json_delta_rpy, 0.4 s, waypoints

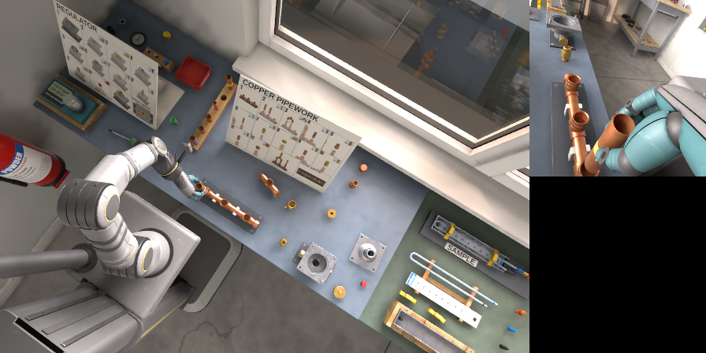R 311 -10 140, 29 -25 -93, -66 -76 0, 17, tips 12 24 104, 18 53 105, 3 53 105. Base. Camera 278 -262 1176, 17 9 -98, 54 -84 2

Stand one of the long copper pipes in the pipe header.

{"arm": {"position": {"x": 3.4, "y": 0.4, "z": -8.3}, "rotation": {"roll": 1.0, "pitch": 1.4, "yaw": 0.0}, "grip": 0.02, "thumb": {"thumb_x": 0.5, "thumb_y": 3.5, "thumb_z": -0.8}, "index": {"index_x": -0.3, "index_y": -3.2, "index_z": -0.5}, "middle": {"middle_x": 0.1, "middle_y": -0.8, "middle_z": 0.0}}, "base": {"forward": 0.0, "left": -0.1, "turn_left": 0.0}}
